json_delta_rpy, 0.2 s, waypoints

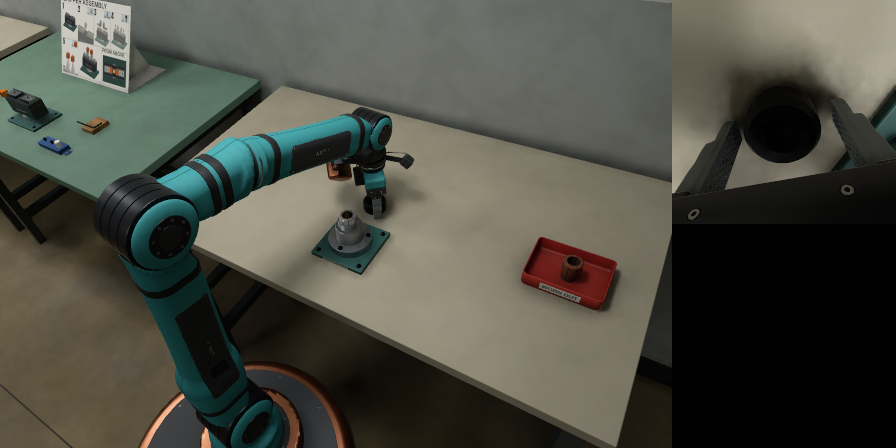R 617 -14 17, 0 0 -100, -71 -71 0, 78. Camera -106 -589 881, 50 50 -71, 62 -78 -11

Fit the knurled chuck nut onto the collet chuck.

{"arm": {"position": {"x": 0.9, "y": 0.1, "z": 0.1}, "grip": 0.34}}
